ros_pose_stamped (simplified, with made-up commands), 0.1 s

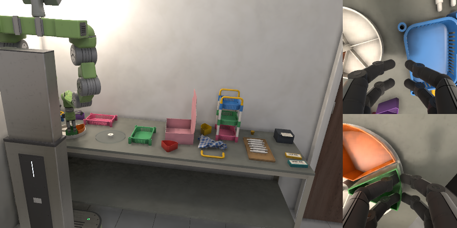R 364 63 825, 2 -1 -100, -83 -55 -1, 0, tips 18 -6 146, 18 7 146, -18 7 146, -18 -7 146. L 510 273 903, 0 0 -100, 25 97 0, 15, tips 18 15 147, 18 -16 146, -18 -16 146, -18 16 146. Base. Camera -1258 -826 1635, 93 10 -35, 13 -99 5
right_pose: {position: {x: 0.3637, y: 0.0628, z: 0.8246}, orientation: {x: -0.881, y: 0.473, z: -0.011, w: 0.002}}
right_gripper: {position: 0.0000}
right_thumb: {thumb_x: 0.0183, thumb_y: -0.0063, thumb_z: 0.1460}
right_index: {index_x: 0.0184, index_y: 0.0069, index_z: 0.1460}
right_middle: {middle_x: -0.0184, middle_y: 0.0068, middle_z: 0.1458}
right_ring: {ring_x: -0.0184, ring_y: -0.0067, ring_z: 0.1458}
left_pose: {position: {x: 0.5098, y: 0.2728, z: 0.9032}, orientation: {x: 0.127, y: 0.992, z: 0.000, w: 0.001}}
left_gripper: {position: 0.0151}
left_thumb: {thumb_x: 0.0184, thumb_y: 0.0155, thumb_z: 0.1468}
left_index: {index_x: 0.0184, index_y: -0.0156, index_z: 0.1464}
left_middle: {middle_x: -0.0184, middle_y: -0.0161, middle_z: 0.1463}
left_ring: {ring_x: -0.0184, ring_y: 0.0156, ring_z: 0.1462}
base: {forward: 0.0000, left: 0.0000, turn_left: 0.000}

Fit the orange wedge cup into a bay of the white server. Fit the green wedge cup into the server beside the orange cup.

right_pose: {position: {x: 0.3642, y: 0.0624, z: 0.8138}, orientation: {x: -0.880, y: 0.474, z: -0.010, w: 0.005}}
right_thumb: {thumb_x: 0.0184, thumb_y: 0.0098, thumb_z: 0.1374}
right_index: {index_x: 0.0184, index_y: -0.0158, index_z: 0.1326}
right_middle: {middle_x: -0.0184, middle_y: -0.0142, middle_z: 0.1347}
right_ring: {ring_x: -0.0184, ring_y: 0.0144, ring_z: 0.1347}
left_pose: {position: {x: 0.5097, y: 0.2727, z: 0.9033}, orientation: {x: 0.127, y: 0.992, z: -0.001, w: 0.001}}
left_gripper: {position: 0.0153}
left_index: {index_x: 0.0184, index_y: -0.0157, index_z: 0.1464}
left_middle: {middle_x: -0.0184, middle_y: -0.0165, middle_z: 0.1465}
left_ring: {ring_x: -0.0184, ring_y: 0.0155, ring_z: 0.1463}
base: {forward: 0.0000, left: 0.0001, turn_left: 0.000}
